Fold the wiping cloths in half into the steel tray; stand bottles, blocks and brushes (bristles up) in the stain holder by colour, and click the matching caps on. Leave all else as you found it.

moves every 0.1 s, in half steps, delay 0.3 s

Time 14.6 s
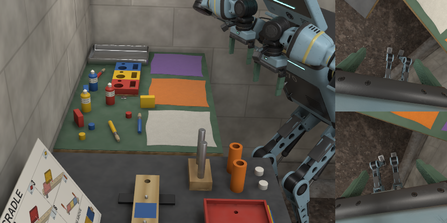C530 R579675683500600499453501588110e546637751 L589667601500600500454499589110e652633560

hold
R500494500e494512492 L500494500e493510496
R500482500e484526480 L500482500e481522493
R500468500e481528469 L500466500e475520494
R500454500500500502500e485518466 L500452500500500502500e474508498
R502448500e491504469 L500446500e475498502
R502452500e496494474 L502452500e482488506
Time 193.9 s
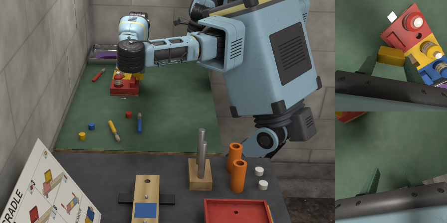C530 R521686702474597504516500599054e559640773 L471692686500600500445500584058e470644608

L487502544502536500500
L489502547500536500500e487496546
L489502547500536502500e489494549
L490504543500534502500
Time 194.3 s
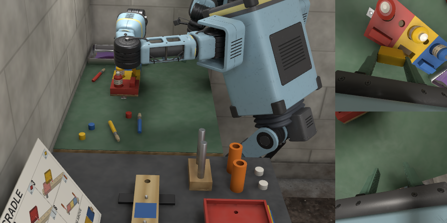C530 R521685702474597504516500599054e559640773 L468692696500600500470500595058e466645617

L495510532500526500500
L497518522500516500500
L498524510502508500500
L500526502
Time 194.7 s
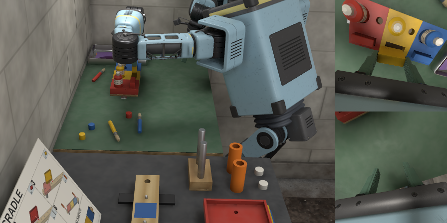C530 R522685702474597504516500599054e559640773 L466693705499600500496500600058e464644627

L499520498500500500500
L500512500
L500506500
L500502500
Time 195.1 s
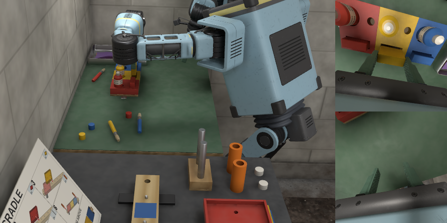C530 R521685702474597504516500599054e559640773 L466698707499600501501499600058e463646629

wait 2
L500502500
L502506500499500498500
L502510500
L500510500
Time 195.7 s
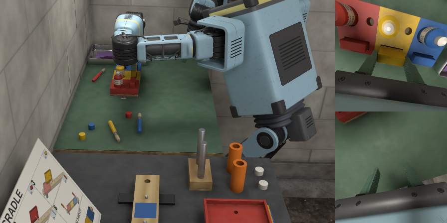C530 R521685702474597504516500599054e559640773 L466699707499600500501500600058e463647630

L500510500
L500510500
L500510500
L500510500
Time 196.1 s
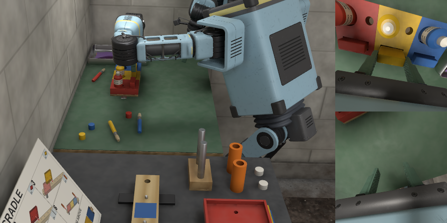C530 R521685702474597504516500599054e559640773 L466701707500600500501500600058e463648630

L500510500
L500510500
L500510500
L500510500
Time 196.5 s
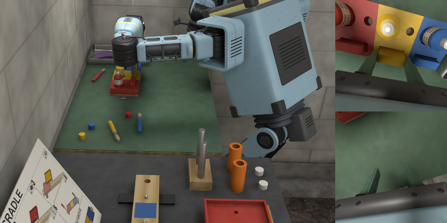C530 R521685702474597504516500599054e559640773 L466703707500600500501500600058e463649630

L500510500
L500510500
L500510500
L500510500
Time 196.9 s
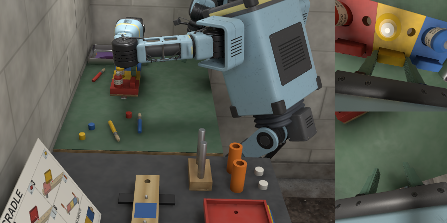C530 R521685702474597504516500599054e559640773 L466705707500600500501500600058e463650630

L500508500
L500500500
hold
hold
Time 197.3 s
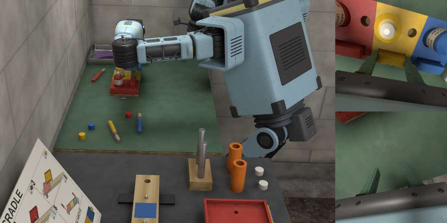C530 R522685702474597504516500599054e559640773 L466707707500600500501500600058e463650630

hold
hold
hold
L500500500500500500512
hold
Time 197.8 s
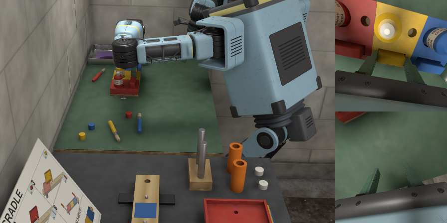C530 R522685702474597504516500599054e559640773 L466707707500600500501500600058e463650630

hold
hold
hold
hold
R502500500 L500492500
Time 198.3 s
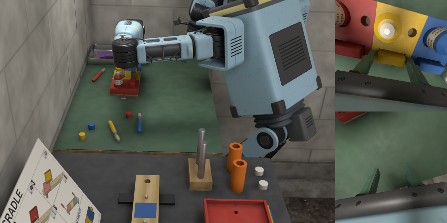C530 R522685702474597504516500599054e559640773 L466707707500600500501500600070e463650630

R504500499 L500480500
R508500500 L502462500
R513500499 L502450499
R516500500 L502442500
R516500500 L502440500
R515500499 L500442502
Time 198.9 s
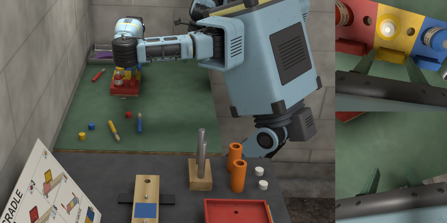C530 R522686702474597504516500599054e559640773 L466703707500600500501500600070e463649630

R513500499 L497448503500498500496
R511500498e501492502 L488462505497486503500
R509500498e501486502 L478478507494476509496
Re501488502 L471492512491470510496
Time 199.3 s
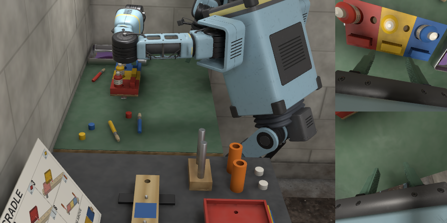C530 R526686702474597504516500599054e559640774 L467690707500600500501500600070e463645630

R502500500 L466498513491468510496
L464500512493466513496
L464502512493466513496
L466502513491468512496e500484535
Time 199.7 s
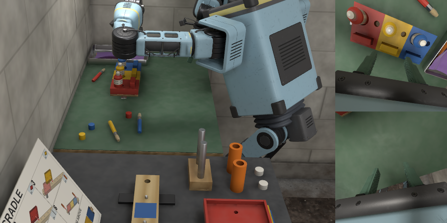C530 R528686701474597504516500599054e560638774 L462684709496600496486504599062e462642635

L466502513491468512496e501476531
L466500513493466513496e502472533
L467502511491466510496e503478531
L466498513493468511496e504476536
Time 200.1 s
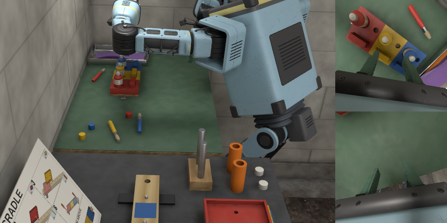C530 R528685701474597504516500599054e560637774 L455685712489599487461508592054e462640642

L467502511491468510496e505482540
L466496513493468513496e507480541
R500502500 L469502511491466512496e509482541
L469500511491466512496e510484544
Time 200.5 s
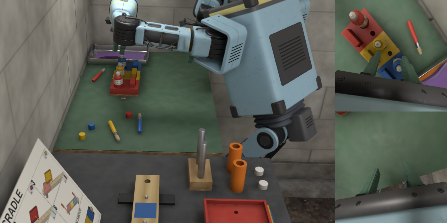C530 R528686701474597504516500599054e560638774 L448685714486597478438509578046e463635649

L467500511491468512496e512486546
L466498513493468513500e513488548
L469502511493468513500e513498548
L471504512493468513500e515504551
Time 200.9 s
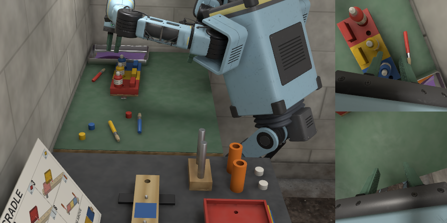C530 R528686701474597504516500599054e560637774 L440685717484593468420507559038e465631659

L471510510493468511500
L476518507494478507500
L481530504497492503500
L483538502
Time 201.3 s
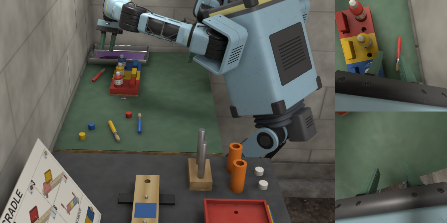C530 R528686701474597504516500599054e560637774 L434685719485590459407502538036e468630669

L484544500
L485548501500500500500
L485548501
L487546501
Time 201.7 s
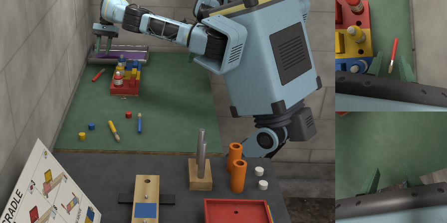C530 R528686701474597504516500599054e560637774 L429691721487588455404500528036e470635676

L488540499
L490530500
L494520501
hold
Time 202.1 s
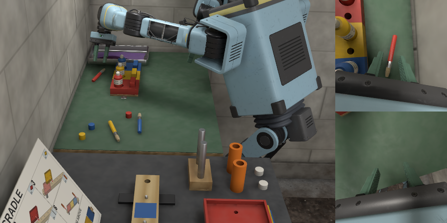C530 R528686701474597504516500599054e560637774 L426701721487588455404500528036e471641679

L500502500
hold
hold
L500502500
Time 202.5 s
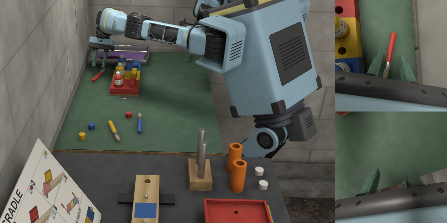C530 R528686701474597504516500599054e560637774 L424706721487588455404500528036e472644680

L500508500
L500512500
L500512500
L500512500
L500512500
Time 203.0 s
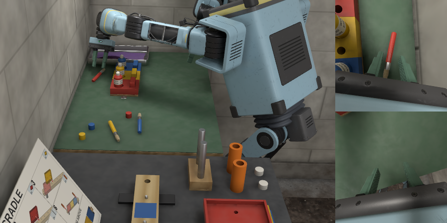C530 R528686701474597504516500599054e560637774 L424707721487588455404500528036e472644681

L500512500
L500510500
L502510500
L502512500
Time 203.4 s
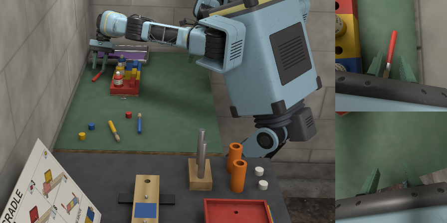C530 R528686701474597504516500599054e560637774 L424709721487588455404500528036e472646681

L500512500
L500512500
L500512500
L500510500
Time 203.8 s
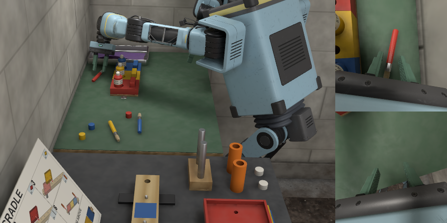C530 R528686701474597504516500599054e560637774 L425712721487588455404500528036e472647681

L500506500
L500506500
L500506500
L500506500
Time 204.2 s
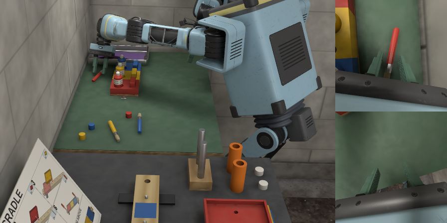C530 R528686701474597504516500599054e560637774 L425714721487588455404500528036e472648682

L500504500
L500506500
L500506500
L500506500
